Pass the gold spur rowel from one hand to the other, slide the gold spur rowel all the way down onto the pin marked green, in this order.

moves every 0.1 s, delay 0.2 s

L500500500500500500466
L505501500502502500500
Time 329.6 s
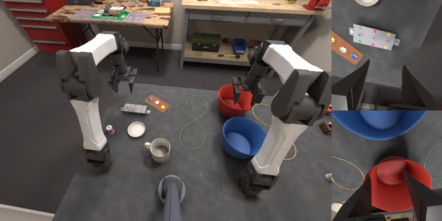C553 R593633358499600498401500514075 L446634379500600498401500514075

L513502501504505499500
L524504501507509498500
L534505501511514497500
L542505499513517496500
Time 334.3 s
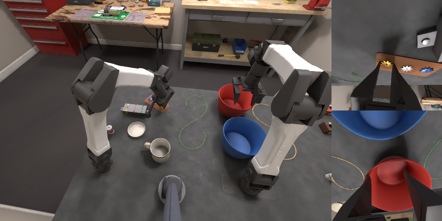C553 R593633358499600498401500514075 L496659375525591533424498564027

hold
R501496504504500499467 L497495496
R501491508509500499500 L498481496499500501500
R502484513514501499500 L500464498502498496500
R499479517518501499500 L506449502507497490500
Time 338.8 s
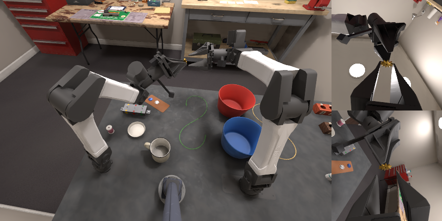C553 R524589384403515518490404526042 L521590383579460547461526588027

hold
hold
R497498499500501500496
R495498498
R495498498
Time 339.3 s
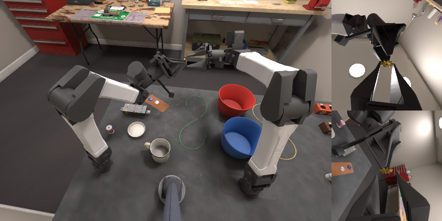C553 R522590383403515518490404527042 L521590383579460547461526588027

R495498498
hold
R497499498501500500495
hold
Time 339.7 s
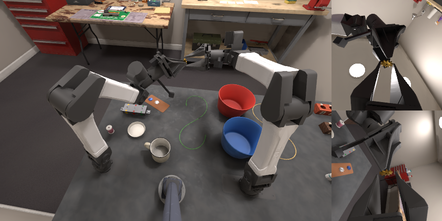C553 R521589383403515518491404527038 L521590383579460547461526588027

R499499498500500500495
R499498499
R498498499500500500495
R499498499
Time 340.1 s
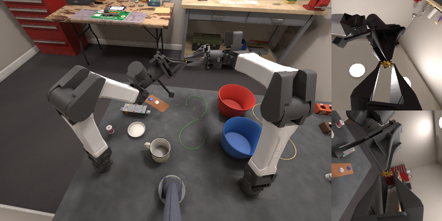C553 R521590383403515518491404527030 L521590383579460547461526588027

R499498499501500500495
hold
hold
L501499501501500500518
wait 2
R499498499
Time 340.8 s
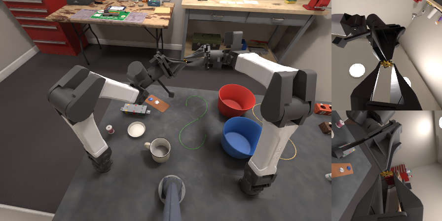C553 R520590383403515518491404527029 L521590383579460546461526588029

R501499500501499499500 L495499499
R503502501503499497500 L485499497500500500500
R500506500506497494500 L475505500498498503500
R495512498510495491500 L468515511496495508500
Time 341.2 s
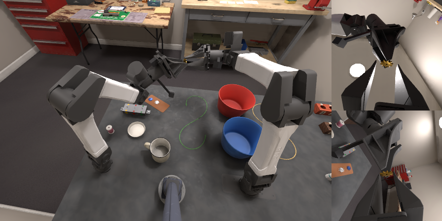C553 R521590383403515518490404527029 L521590383579460547461525588045

R490518498512494488500 L469524522493493513500
R485522495513493486500 L472532531491492516500
R481523493514492485500 L475536534489492518500
R481522492515492485500 L476535534489492518500
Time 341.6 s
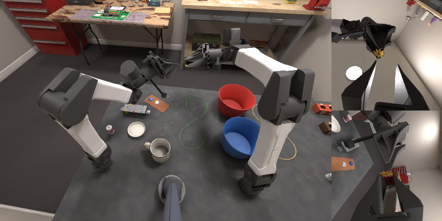C553 R520593382404522516480403516029 L511594387580468552455525585045

R481522493515492485500 L476534533489492519500
R481522494515492485500 L474537531489493519500
R481523494515492485500 L471538526488494519500
R480523493515492485500 L468538522486495518500
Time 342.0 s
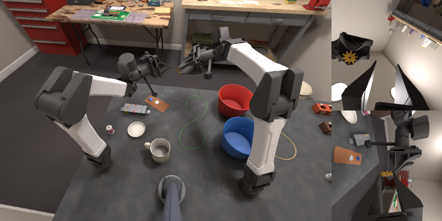C553 R513600380408537512463407497029 L503606398578493562441525577045

R480523493515493484500 L466537517485496518500
R480522493515493484500 L463535512485497518500
R481522494515492485500 L462533506485498518500
R481522494515492485500 L460530502484499517500
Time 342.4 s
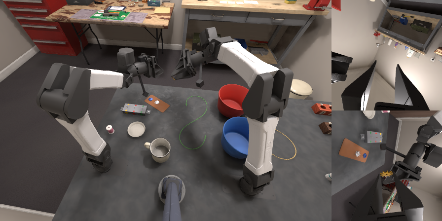C553 R507608377415551512448418477029 L493619406573520566431522569045

R481523494515492485500 L459528497483500516500
R481522493515492484500 L458525491482501514500
R481522494515492484500 L458522485481502513500
R481522494515492484500 L458519480480503512500
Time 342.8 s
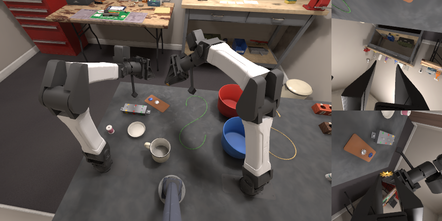C553 R500615375424563515437434459029 L480630407564546561426520564045

R481522494515492485500 L459514474480504511500
R481522494515492485500 L460509469479504509500
R480522495515492485500 L462503465479505507500
R481523495515493485500 L464498463479505505500
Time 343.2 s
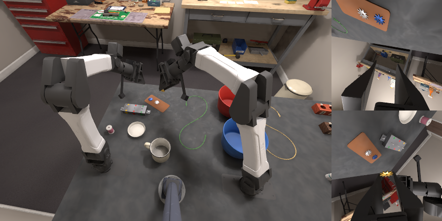C553 R494623373435573520432455443029 L465637401557568546424523561045

R481523495514493485500 L469494463480505503500
R482521495514493485500 L474491465482505501500
R481521495513493487500 L479490470485504500500
R479521496512494489500 L484490476489504499500
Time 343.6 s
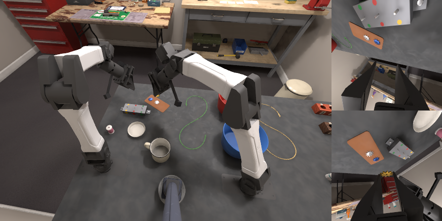C553 R488630371446580528431478431029 L453637388554581524425532558045

R478520497509495492500 L490493483492503499500
R479518498 L495496491
R483514499503498498500 L498498497
R489508500502499499500
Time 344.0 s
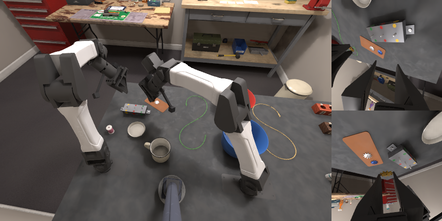C553 R481637369456582536435498424029 L447634379554584509428541556045

hold
hold
R498499501
R495501500
